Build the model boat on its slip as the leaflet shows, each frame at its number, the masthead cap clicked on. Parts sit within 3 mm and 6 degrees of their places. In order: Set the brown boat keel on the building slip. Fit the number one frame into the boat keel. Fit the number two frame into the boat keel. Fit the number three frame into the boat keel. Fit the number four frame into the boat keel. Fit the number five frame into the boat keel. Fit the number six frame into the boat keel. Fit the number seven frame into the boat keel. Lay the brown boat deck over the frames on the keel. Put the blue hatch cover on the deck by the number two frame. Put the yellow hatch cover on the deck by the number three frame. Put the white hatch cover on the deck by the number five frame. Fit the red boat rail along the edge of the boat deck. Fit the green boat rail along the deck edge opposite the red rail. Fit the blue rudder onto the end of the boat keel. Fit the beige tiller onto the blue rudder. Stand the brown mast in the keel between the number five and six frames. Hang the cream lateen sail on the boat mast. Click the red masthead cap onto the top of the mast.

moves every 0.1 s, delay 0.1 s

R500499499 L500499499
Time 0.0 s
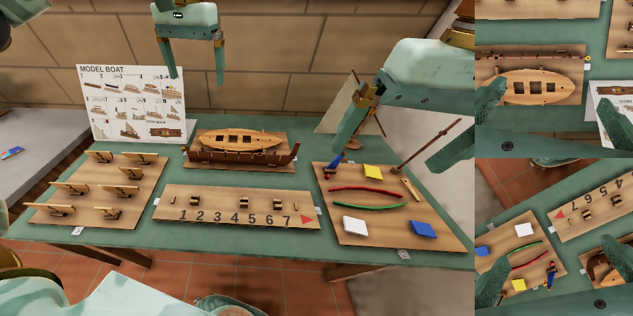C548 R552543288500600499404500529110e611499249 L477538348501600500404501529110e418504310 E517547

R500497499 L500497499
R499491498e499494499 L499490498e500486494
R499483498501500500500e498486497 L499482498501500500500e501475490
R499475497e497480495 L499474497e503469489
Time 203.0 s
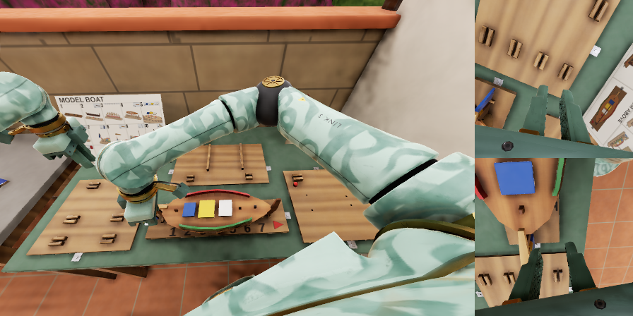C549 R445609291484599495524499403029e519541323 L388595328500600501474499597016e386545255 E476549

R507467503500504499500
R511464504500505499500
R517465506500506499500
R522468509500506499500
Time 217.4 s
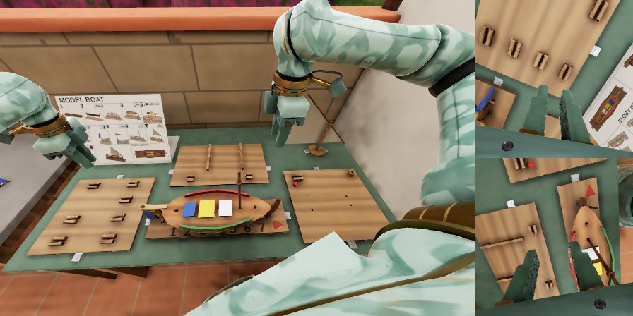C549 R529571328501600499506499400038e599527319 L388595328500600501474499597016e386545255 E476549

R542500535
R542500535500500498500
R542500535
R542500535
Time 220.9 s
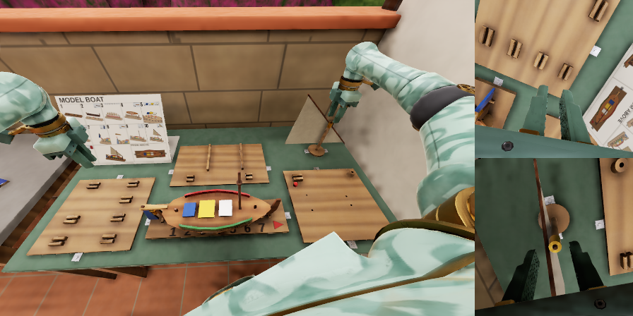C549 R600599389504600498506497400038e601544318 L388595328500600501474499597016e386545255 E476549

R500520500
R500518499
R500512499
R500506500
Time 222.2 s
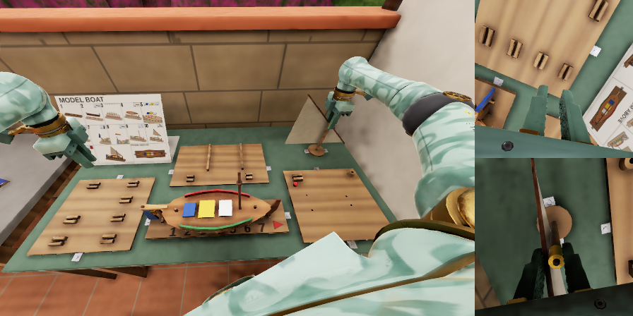C549 R600607389505600497505497400022e601547318 L388595328500600501474499597016e385545255 E476549

R500467499
R500455499
R499449499
R497446498500500500500
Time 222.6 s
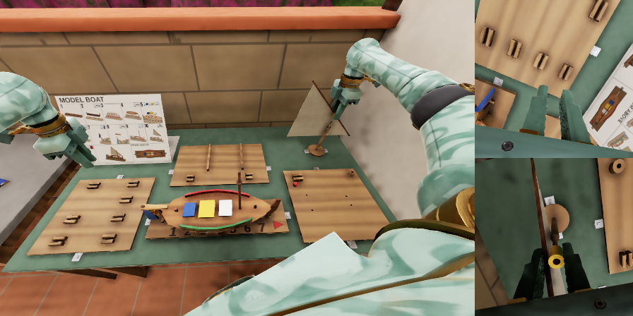C549 R600591389505600498505498400022e602541318 L388595328500600501474499597016e386545255 E476549

R495446496
R493447493500500500500e499475500
R490452491e499477499
R488457489
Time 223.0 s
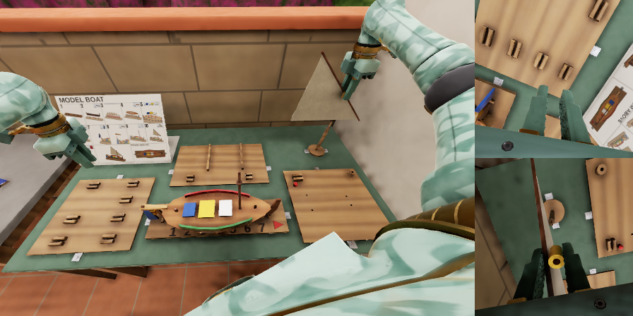C549 R597569387505600499505498400022e602532318 L388595328500600501474499597016e386545255 E476549

R485466487
R482475485
R477485481500500501500
R472493476
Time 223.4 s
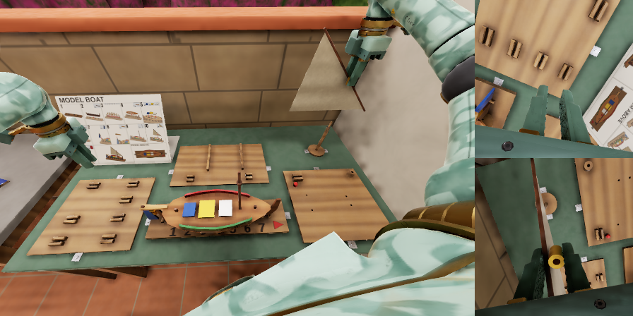C549 R590558381505600499505499400022e604528316 L388595328500600501474499597016e386545255 E476549

R466498470
R462500466
R459500463
R457500463
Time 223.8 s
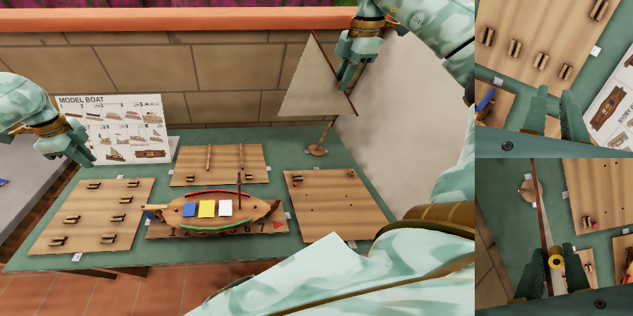C549 R574558367505600500505500400022e609528311 L388595328500600501474499597016e386545255 E476549

R457500463
R457501463499500501500
R458501463
R458500463
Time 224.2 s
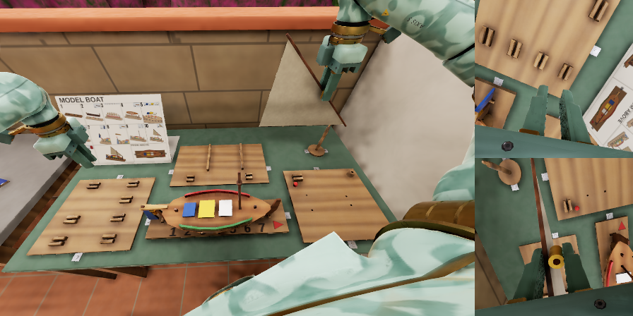C549 R557558352505600500505500400022e609526311 L388595328500600501474499597016e386545255 E476549

R458500463499500501500
R457500463
R457500463
R458500463
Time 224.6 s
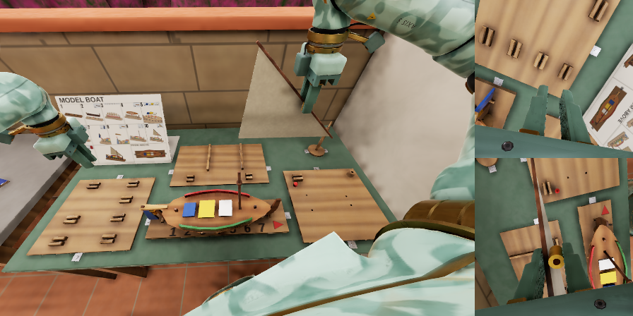C549 R540558337505600500505500400022e603521315 L388595328500600501474499597016e386545255 E476549

R458500463500500502500
R458500463
R457500463
R457500464
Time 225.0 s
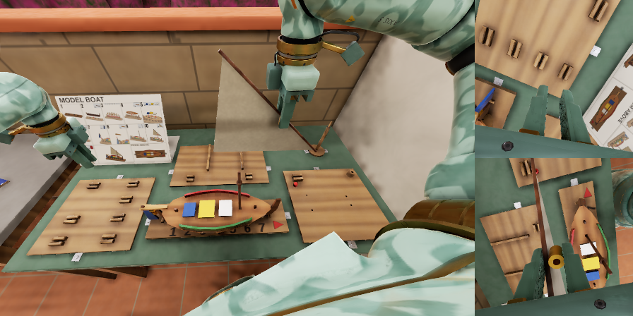C549 R523558322504600501505501400022e591515320 L388595328500600501474499597016e386545255 E476549

R459502465
R463505467
R468510471
R474517477
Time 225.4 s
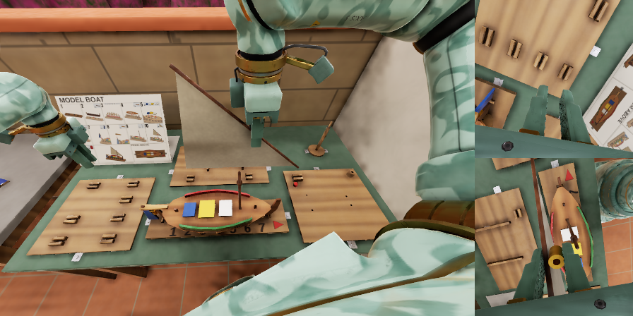C549 R509559311505600501505501400022e579510324 L388595328500600501474499597016e386545255 E476549

R481523483
R489526489
R495524494
R498519497500499501500
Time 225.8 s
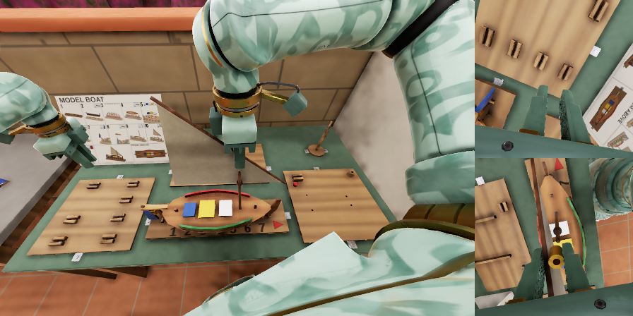C549 R502570305504600501505500400022e568513328 L388595328500600501474499597016e386545255 E476549

R499512498
hold
hold
hold
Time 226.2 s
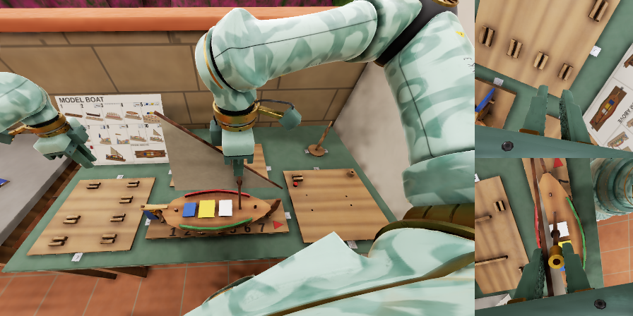C549 R502573304503600501506500400022e568515328 L388595328500600501474499597016e386545255 E476549

R501501500
R501503500500501500500
R501505500
R501505499
R501506499
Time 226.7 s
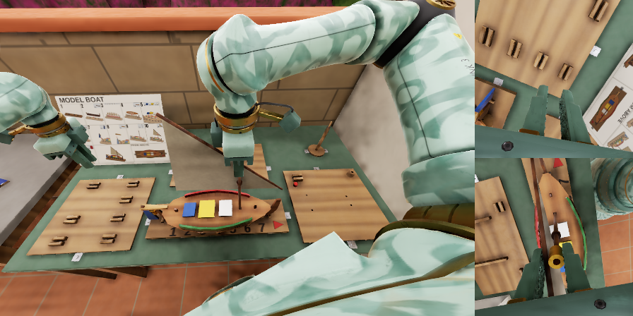C549 R502575304504600500505500400022e568516329 L388595328500600501474499597016e386545255 E476549

R501506499
R500505500
R500505500
R500505499
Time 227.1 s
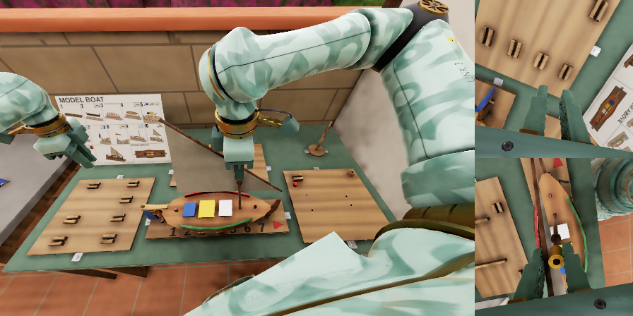C549 R502577305504600500505500400022e568518329 L388595328500600501474499597016e386545255 E476549

R501505499
R501505499
R500506500
R500506500
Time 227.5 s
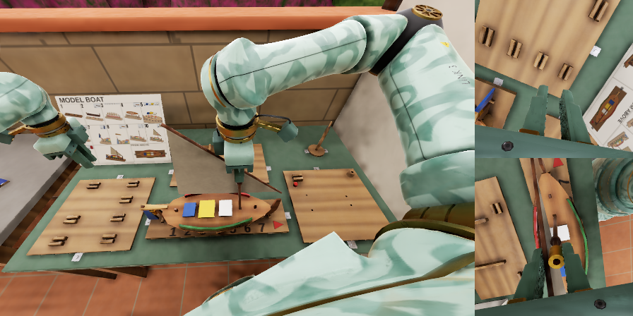C549 R503580304504600500505500400022e568520330 L388595328500600501474499597016e386545255 E476549

R500505500e500509503
R500505499e501508502
R500505499
R500506500
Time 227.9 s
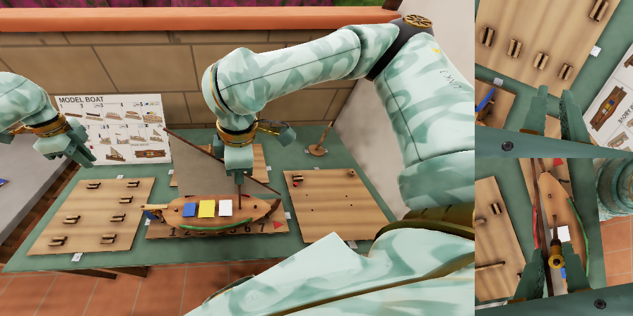C549 R503582304503600500505500400022e567522330 L388595328500600501474499597016e386545255 E476549

R501506500
R501505499
R500505499
R500505499
